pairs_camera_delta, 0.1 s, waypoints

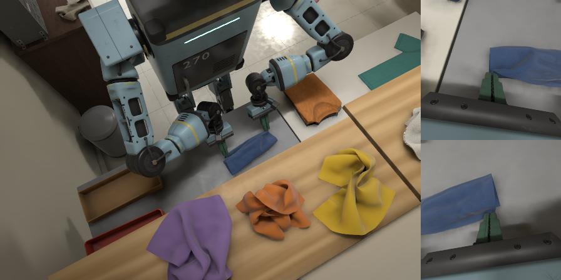R 61 51 1082, 32 77 56, -88 46 -13, 2. L 239 -56 1110, 31 77 55, -88 45 -13, 3. Base. Camera 1045, -6 -37 -93

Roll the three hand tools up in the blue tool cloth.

R: position x=+0 y=+0 z=-1 rotation rx=+0.4 ry=-0.5 rz=+0.2 grip=+2 | L: position x=+0 y=+0 z=+0 rotation rx=+0.1 ry=+0.0 rz=+0.0 grip=+1 | base forward=+0 left=+0 turn_left=+0.0
